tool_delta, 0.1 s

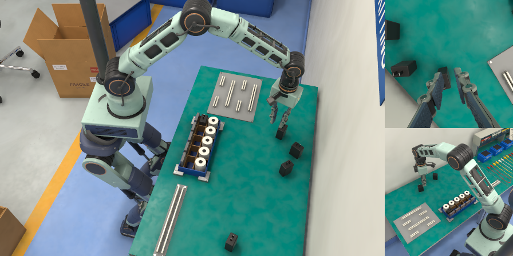R 322 1088 893, -1 100 0, -82 -1 57, 24. Base. Camera 2000, 0 79 62, 100 0 0

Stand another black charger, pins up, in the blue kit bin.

R475482501501499502500
